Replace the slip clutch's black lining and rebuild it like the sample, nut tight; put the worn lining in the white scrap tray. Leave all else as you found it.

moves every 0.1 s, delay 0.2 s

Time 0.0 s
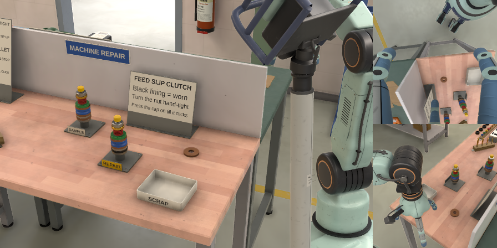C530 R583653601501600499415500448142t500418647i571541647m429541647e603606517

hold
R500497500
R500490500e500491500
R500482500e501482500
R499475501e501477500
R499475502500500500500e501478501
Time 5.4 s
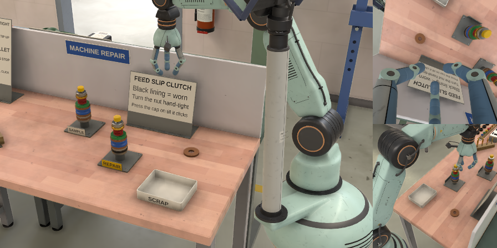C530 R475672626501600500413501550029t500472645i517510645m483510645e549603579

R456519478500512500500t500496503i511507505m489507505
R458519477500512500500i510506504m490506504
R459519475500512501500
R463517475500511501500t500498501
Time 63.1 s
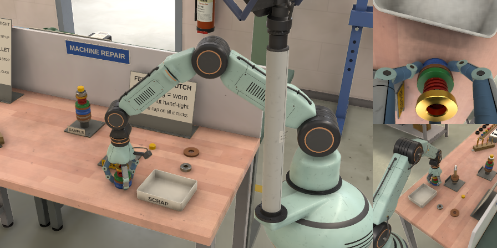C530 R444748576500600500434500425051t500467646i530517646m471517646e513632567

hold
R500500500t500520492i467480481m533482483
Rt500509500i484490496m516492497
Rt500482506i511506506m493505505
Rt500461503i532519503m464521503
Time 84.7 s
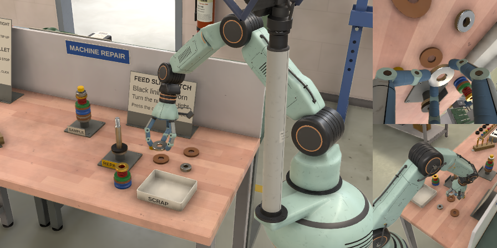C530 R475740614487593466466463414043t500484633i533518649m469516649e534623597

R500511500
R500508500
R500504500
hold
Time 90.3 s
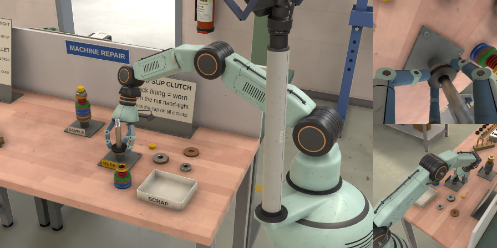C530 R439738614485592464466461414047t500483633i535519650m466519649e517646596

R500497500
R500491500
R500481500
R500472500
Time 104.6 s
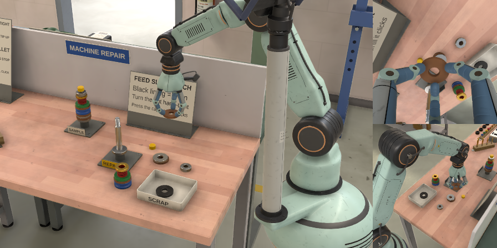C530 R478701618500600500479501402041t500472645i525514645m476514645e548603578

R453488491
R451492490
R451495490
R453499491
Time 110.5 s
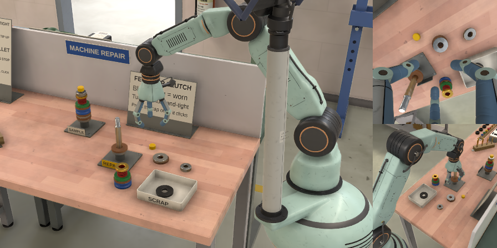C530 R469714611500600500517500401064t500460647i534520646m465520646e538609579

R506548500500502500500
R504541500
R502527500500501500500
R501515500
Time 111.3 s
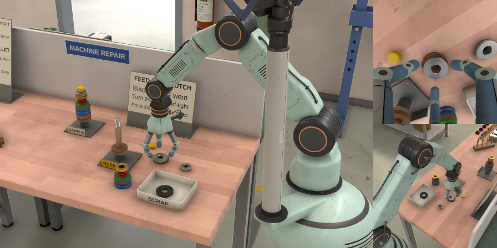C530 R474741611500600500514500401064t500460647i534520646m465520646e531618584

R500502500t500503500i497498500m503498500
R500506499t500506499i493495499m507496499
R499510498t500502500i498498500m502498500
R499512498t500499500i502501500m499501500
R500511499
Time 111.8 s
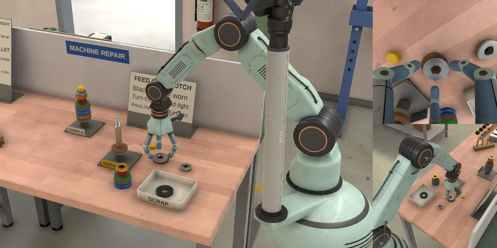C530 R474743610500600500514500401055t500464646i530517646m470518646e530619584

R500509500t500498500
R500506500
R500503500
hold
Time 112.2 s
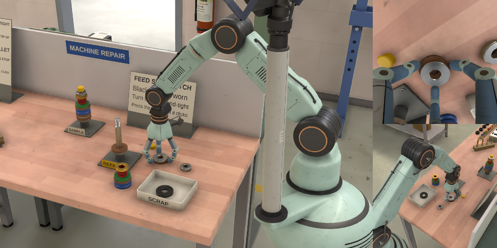C530 R473747610500600500514500401062t500461646i534520646m467520646e528621585

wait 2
Ri490494500m510494500
hold
Ri490494500m510494500
Rt500501500i499500500m499500500
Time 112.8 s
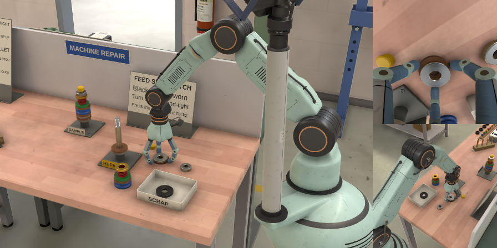C530 R473748610500600500514500401057t500461646i531518646m470518646e528621585

Rt500508499i496497498m502499499
Rt500513497i490493495m508496496
Rt500515496i487490494m514492494
Rt500513497
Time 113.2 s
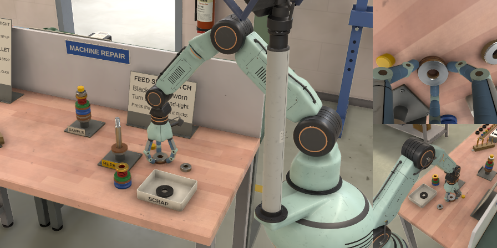C530 R473747610500600500514500401052t500461647i528517647m474515646e528621585

Rt500509498i492491497m508494497
Rt500504499i497494499m501498500
Rm499499501
hold
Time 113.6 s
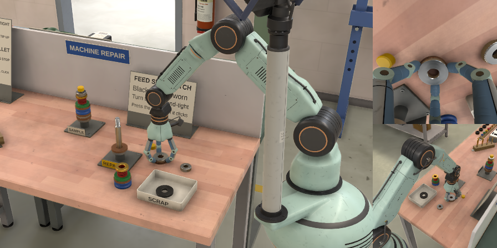C530 R473747610500600500514500401047t500463646i527517646m478513644e528621585

hold
R500499500
R500496500
R500490500501501500500t500506499i496494498m501498499
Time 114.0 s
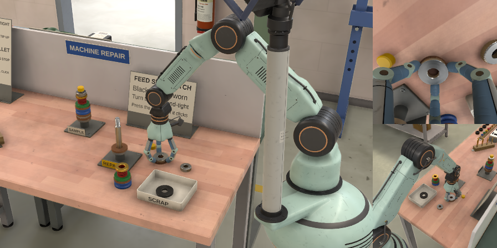C530 R474747610500600500514500401049t500462646i528516646m476514645e528621585

R500484500t500509498i493492497m505496498
R500478500500502500500
R499473500500503500500t500510498i491491497m506495498
R498467500500504499500t500511498i490491496m507494498
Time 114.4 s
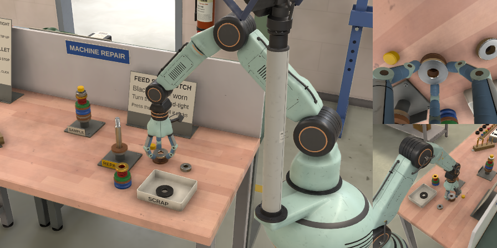C530 R473739610500600500511500401048t500463646i527515646m476513645e531617583

R497462500499504500500t500512497i489490495m508494497
R494458500499505500500t500513497i488489495m509493497
R491455500500507500500
R485454499500507500500t500514496i487489494m509493496
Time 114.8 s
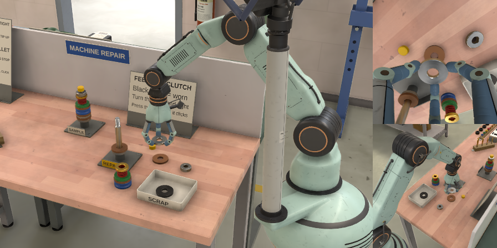C530 R471722610500600500504500400047t500463646i527515646m477513646e537611580

R480455499500507500500
R473460500500508499500
R467467500499508499500
R459476500499507500500
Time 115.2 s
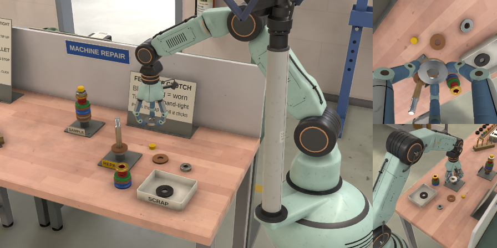C530 R463705610500600501493501400047t500463646i527515646m477513646e537609578

R455485501500507501500
R456496500500506500500
R462504500500505500500i488488495m509493496
R474510501500504501500
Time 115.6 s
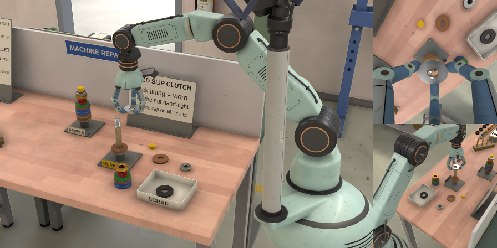C530 R443699610501600500482500402047t500463646i527515646m477513646e525621579

R487511501500503501500
R496506500
hold
hold
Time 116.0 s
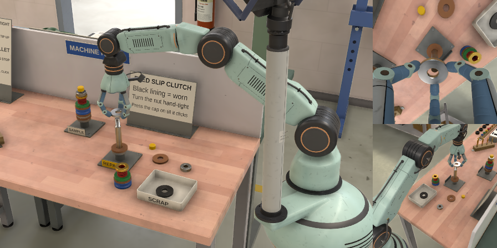C530 R437702610500600500478500402047t500463646i527515646m477513646e518630580

hold
R498504499m508492496
R497508497
R498512497
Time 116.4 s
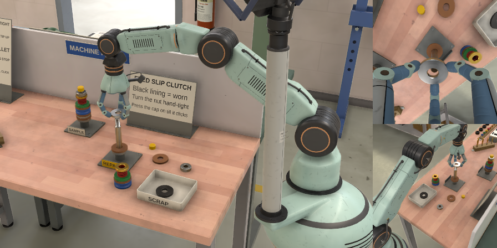C530 R437703610500600500479500402047t500463646i527515646m477513646e518630580

R499515498
R500515500500499501500
R500513500500497500500
R500509500501492500500
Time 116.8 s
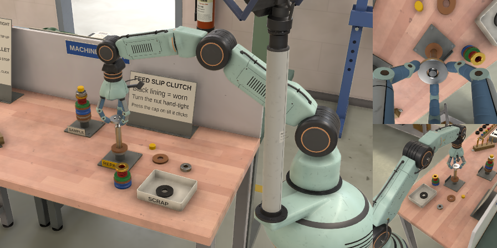C530 R436710609500600500480500402047t500463646i527515646m477512646e517631580

R500507500501486500500
R501506500500483500500
R501507500500482500500i489488494m507493496
R501507499500482500500
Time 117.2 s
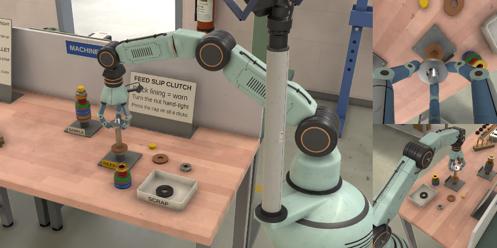C530 R437713609500600500497500400047t500463646i527515646m477512646e517632580

R501508499500484500500
R500517500500489500500
R500524501500495500500
R500528501
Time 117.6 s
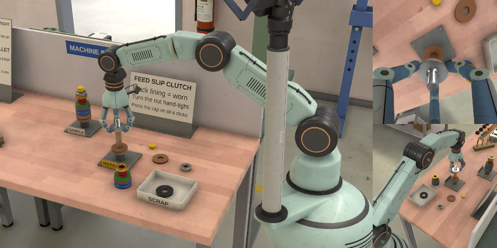C530 R437718609500600500520500402047t500463646i527515646m477512645e516633580

R500527500
R499520500t500516496m507493498
R499512501t500514496
R500506501
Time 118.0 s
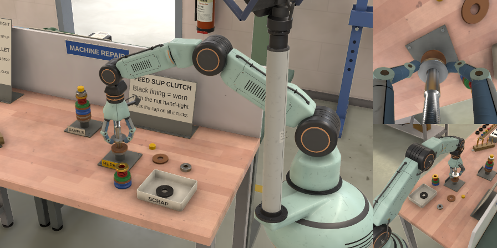C530 R437729609500600500521500402047t500463646i527515646m477513646e514637581

hold
hold
Rt500507498i494493498m504496498
Rt500499500i499500500m501500500
Rt500498500i502501500m498501500
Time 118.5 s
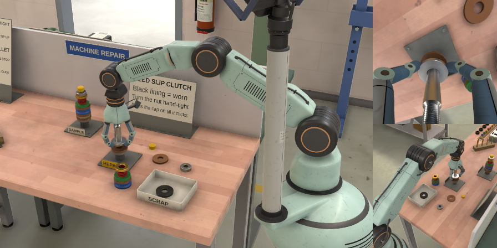C530 R437730609500600500521500402047t500463646i527515646m476513646e514637581

Rt500496500i504502500m496502500
Rt500493500i508504500m488506500
Rt500495500m488507500
Rt500499500m492505500
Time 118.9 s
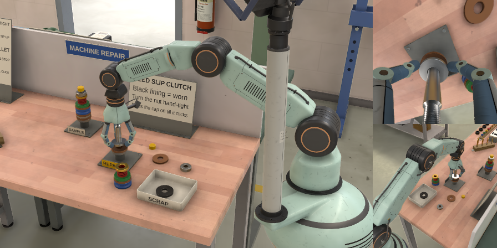C530 R437730609500600500521500402053t500460646i530517646m474515646e514637581

Rt500502500
R500497500
R500489500
R500477499
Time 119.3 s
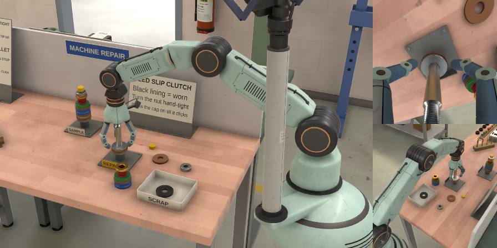C530 R437730609500600500521500402067t500458646i536520646m464520647e514637581

R501465499
R501458499
R500458500500499500500
R500460500
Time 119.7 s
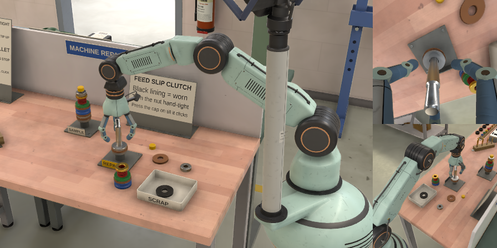C530 R437716609500600500521500402067t500458647i536520646m464520646e517632580

R502465500
R511472500500501500500
R524482501
R536492502500502500500
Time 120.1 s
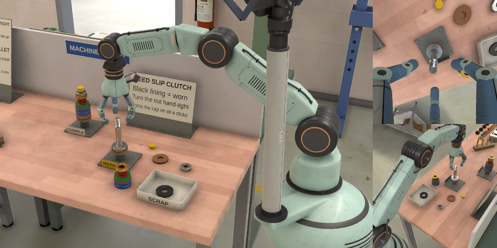C530 R438702609499600500522500402067t500458647i536520646m464520646e520626579

R545502502
R547513502500502499500
R544524502500502499500
R536534502500502499500
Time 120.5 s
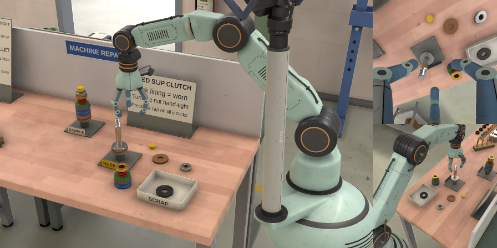C530 R457701610499600500519501402067t500458647i536520646m464520646e534612578

R529541502500502500500
R521547501500502500500
R515550501500502499500
R509549501500502499500
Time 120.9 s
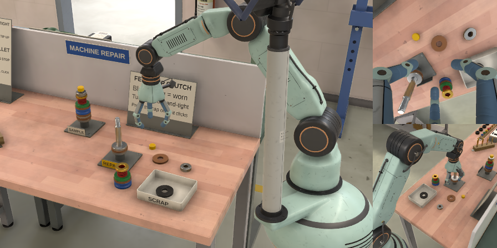C530 R469715610499600500517500401067t500458647i536520646m464520646e538609579

R505548501500502500500
R503541501
R502529500
R501517500
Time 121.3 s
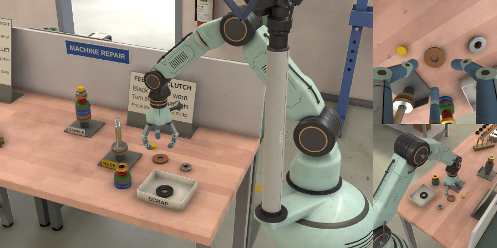C530 R473737611500600500514500401067t500458647i536520646m464520646e532617583

hold
hold
hold
R500500500500501500500
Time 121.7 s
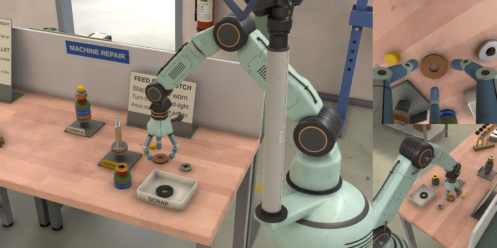C530 R474743611500600500514500401067t500458647i536520646m464520646e530619584

hold
hold
R499505501t500502500i497499500m503498500
R499510502t500507499i492496499m508495499
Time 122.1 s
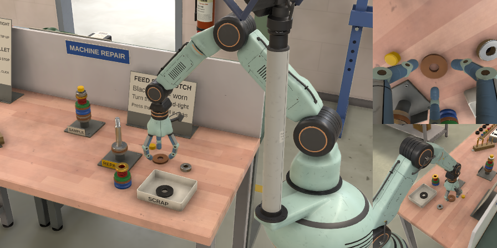C530 R474743611500600500513500401067t500458647i536520646m464520646e530619584

R499511502t500503500i497498500m504498500
R500509501t500500501i501500500m499501500
R500505500t500497501
Rt500498500
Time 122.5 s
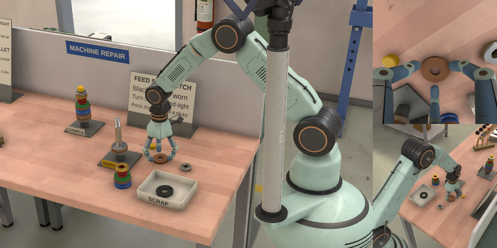C530 R473747611500600500513500401056t500463646i531518646m469517646e528621585

hold
hold
Rt500506500i495498500m505497500
Rt500512500i490495500m510494500
Rt500512500i490495500m510494500
